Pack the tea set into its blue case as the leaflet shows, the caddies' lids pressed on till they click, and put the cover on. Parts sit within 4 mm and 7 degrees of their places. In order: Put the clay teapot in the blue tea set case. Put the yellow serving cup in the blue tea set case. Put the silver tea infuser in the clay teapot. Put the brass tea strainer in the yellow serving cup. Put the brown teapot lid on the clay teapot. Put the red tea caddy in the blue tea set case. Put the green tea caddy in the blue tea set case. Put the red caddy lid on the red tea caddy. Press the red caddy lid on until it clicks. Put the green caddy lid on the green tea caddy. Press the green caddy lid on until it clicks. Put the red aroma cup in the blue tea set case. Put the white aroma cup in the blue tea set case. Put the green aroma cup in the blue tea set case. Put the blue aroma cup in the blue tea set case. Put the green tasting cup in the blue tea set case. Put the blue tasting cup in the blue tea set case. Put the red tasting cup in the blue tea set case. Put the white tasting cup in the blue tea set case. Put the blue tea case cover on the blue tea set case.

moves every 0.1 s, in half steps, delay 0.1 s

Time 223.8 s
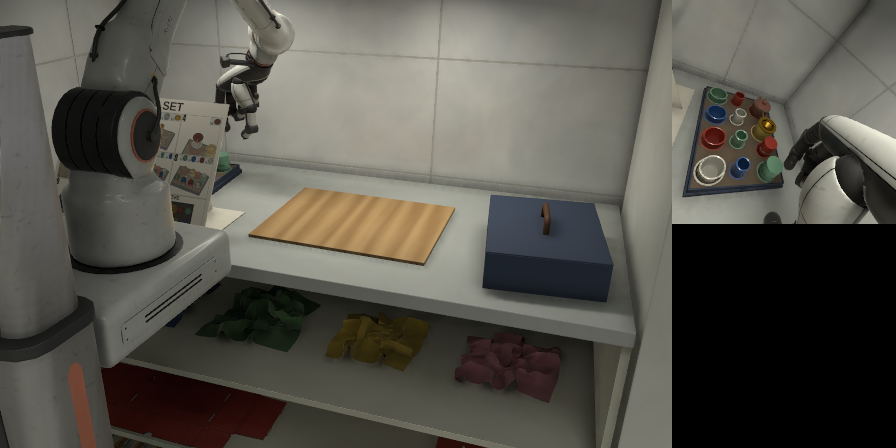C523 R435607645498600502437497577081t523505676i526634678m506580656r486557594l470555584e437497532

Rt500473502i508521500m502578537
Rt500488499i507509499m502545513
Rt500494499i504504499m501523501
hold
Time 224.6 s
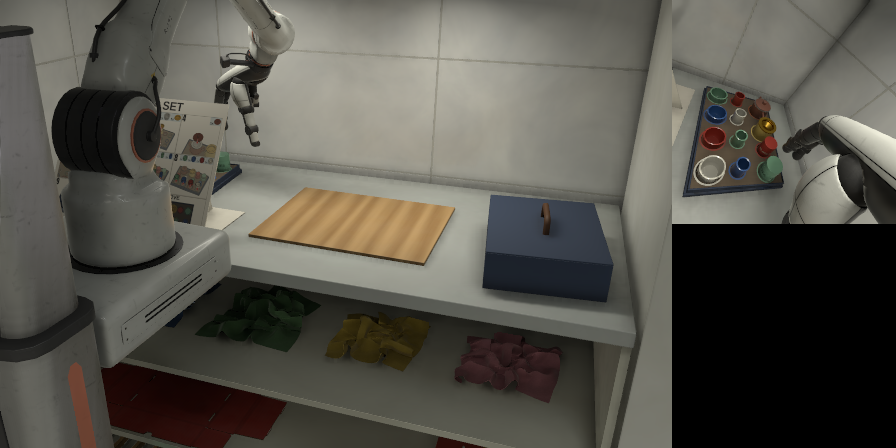C523 R435607645498600502437497578136t521485675i533646678m509648678r486557594l470555584e436497532

R524470482500508500500t500513501i500486501m500488500
R547470469502514499500t500513500i500489500m500488500
R566480457500520500500t500510500i500489500m500488500
R582486449500526500500t500510500i500490500m500488500
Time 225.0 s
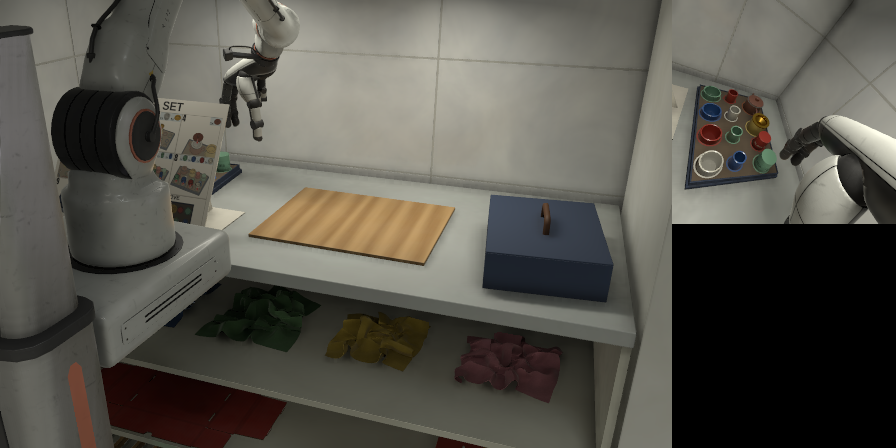C523 R447601638498600503448497585104t522503677i533627678m509629678r486557594l470555584e438491525

R590492442500530500500t500512500i500489500m500488500
R592496441500534500500t500511500i500489500m500488500
R590498442499536498500t500510500i500489500m500488500
R584498445497536500500t500510500i500488500m500488500
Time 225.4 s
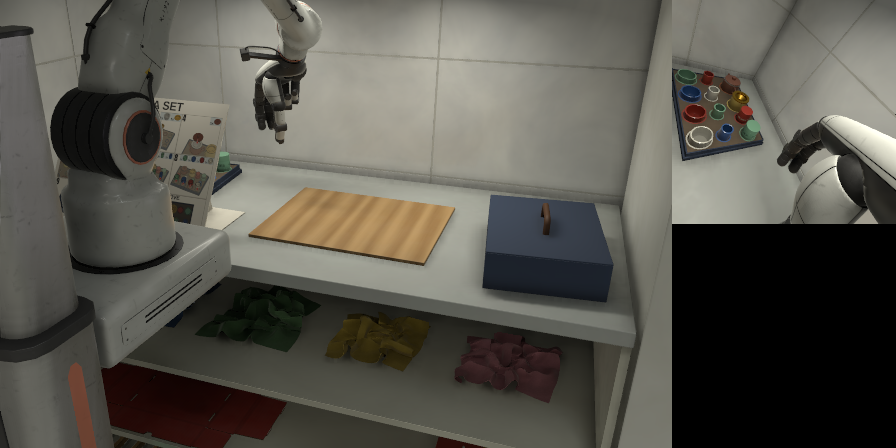C523 R466601626499600503472496596076t522516677i533612678m508614678r486557594l470555584e441485515

R581498447499536498500t500510500i500488500m500488500
R578498450499536498500t500509500i500487500m500488500
R572498452499536498500t500510500i500494500m501490500
R572498452499536498500t500510500i500495500
